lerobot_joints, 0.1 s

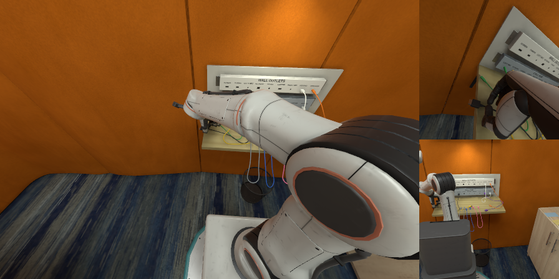R joints -32 0 116 -58 54 69, 567 202 898, 6 3 -100, 91 -40 5, 0, tips 25 54 154, 26 79 156, 9 62 104, -14 57 93, -30 56 83. Torso joints 353. Base. Camera 20 162 1418, 67 4 -74, 7 -100 0
{"j1.pos": -32.2, "j2.pos": 0.0, "j3.pos": 116.2, "j4.pos": -58.5, "j5.pos": 53.6, "j6.pos": 69.4, "grip.pos": 0, "thumb_x.pos": 24.7, "thumb_y.pos": 54.3, "thumb_z.pos": 153.8, "index_x.pos": 26.3, "index_y.pos": 78.7, "index_z.pos": 155.8, "middle_x.pos": 9.2, "middle_y.pos": 61.8, "middle_z.pos": 104.4, "ring_x.pos": -13.7, "ring_y.pos": 57.0, "ring_z.pos": 92.7, "little_x.pos": -30.2, "little_y.pos": 55.9, "little_z.pos": 83.5, "t1.pos": 353.4, "forward.pos": 0.0, "left.pos": 0.0, "turn_left.pos": 0.0}

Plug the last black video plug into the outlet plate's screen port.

{"j1.pos": -30.4, "j2.pos": -0.8, "j3.pos": 117.3, "j4.pos": -55.0, "j5.pos": 48.8, "j6.pos": 63.1, "grip.pos": 2, "thumb_x.pos": 24.7, "thumb_y.pos": 48.7, "thumb_z.pos": 154.9, "index_x.pos": 25.6, "index_y.pos": 84.6, "index_z.pos": 156.8, "middle_x.pos": 9.1, "middle_y.pos": 61.9, "middle_z.pos": 105.2, "ring_x.pos": -13.7, "ring_y.pos": 57.0, "ring_z.pos": 94.2, "little_x.pos": -30.1, "little_y.pos": 55.9, "little_z.pos": 84.1, "t1.pos": 353.4, "forward.pos": 0.2, "left.pos": 0.0, "turn_left.pos": 0.0}
